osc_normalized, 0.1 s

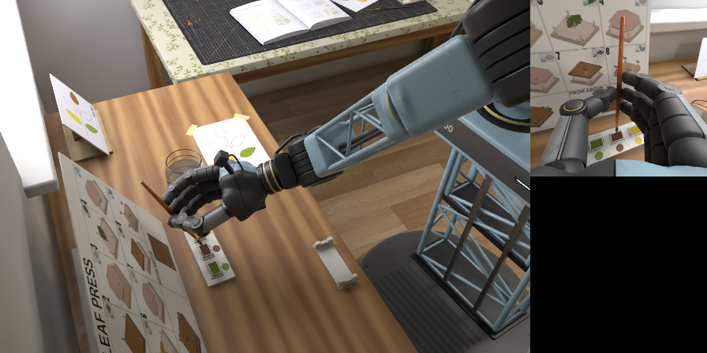R 712 -185 138, 82 -39 -42, -43 -90 0, 4, tips 0 -14 176, 30 13 178, 0 13 177, -30 13 178. Camera 925 460 910, -37 -60 -71, -85 52 1

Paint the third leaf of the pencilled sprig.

[-0.002, -0.001, -0.064, 0.000, 0.000, 0.000, 1.00, 0.000, 0.000, 0.000, 0.000, 0.000, 0.000, 0.000, 0.000, 0.000, 0.000, 0.000, 0.000]
